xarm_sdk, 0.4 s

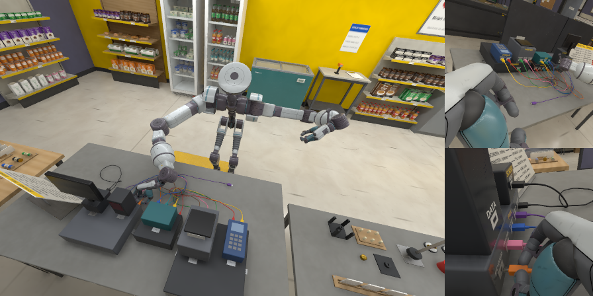R 989 -388 25, 60 -10 -79, -15 -99 1, 0, tips 24 47 133, 27 76 135, 8 55 79. L 442 520 346, -21 -74 -64, -97 26 1, 10, tips 24 -37 133, 26 -80 135, 9 -54 93. Base. Camera 1440 126 1013, -74 -9 -67, -20 98 9
right.set_servo_cartesian([988.8, -387.6, 25.5, 179.0, -37.5, -8.2])
right.set_gripper_position(0)
right.move_thumb(24.1, 47.4, 132.6)
right.move_index(26.5, 75.6, 134.8)
right.move_middle(8.5, 55.3, 78.9)
left.set_servo_cartesian([442.3, 520.4, 346.0, 178.8, -49.9, -104.2])
left.set_gripper_position(69)
left.move_thumb(24.2, -36.8, 133.2)
left.move_index(25.9, -79.9, 135.5)
left.move_middle(8.9, -53.9, 92.7)
base.move(0.0, 0.0, 0.0)

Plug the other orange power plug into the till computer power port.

right.set_servo_cartesian([997.5, -388.1, 25.3, 178.6, -37.8, -7.9])
right.move_thumb(28.1, 69.2, 119.3)
right.move_index(30.7, 54.9, 122.5)
right.move_middle(8.5, 55.3, 78.8)
left.set_servo_cartesian([442.5, 520.1, 346.1, 178.8, -49.9, -104.2])
left.set_gripper_position(72)
left.move_thumb(23.6, -36.5, 133.2)
left.move_index(26.1, -80.3, 135.6)
left.move_middle(8.9, -53.9, 92.8)
